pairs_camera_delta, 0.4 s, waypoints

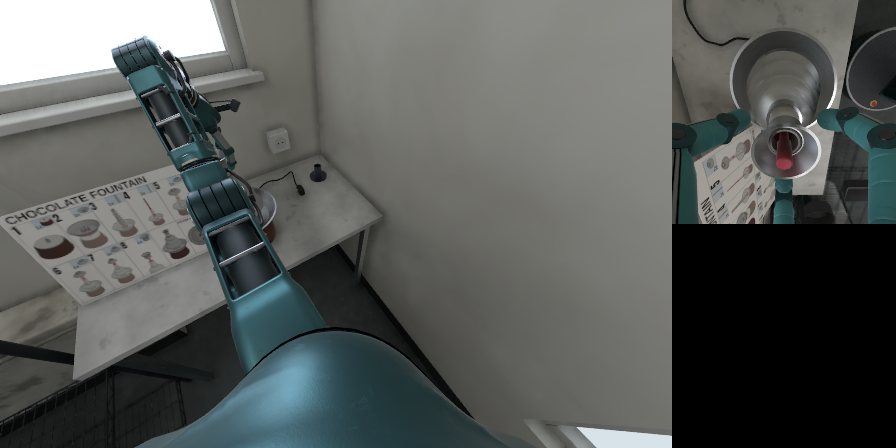R -314 -167 590, 0 64 77, 6 77 -63, 71, tips 0 -44 152, 38 22 152, -38 22 153. Base. Head 0 51. Camera 688, 0 -63 -78

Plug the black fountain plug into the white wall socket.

position x=+1 y=-28 z=-36 grip=-5 thumb thumb_x=+0 thumb_y=+3 thumb_z=+0 index index_x=-3 index_y=-2 index_z=+0 middle middle_x=+3 middle_y=-2 middle_z=+0 | base forward=+0 left=+0 turn_left=+0.0
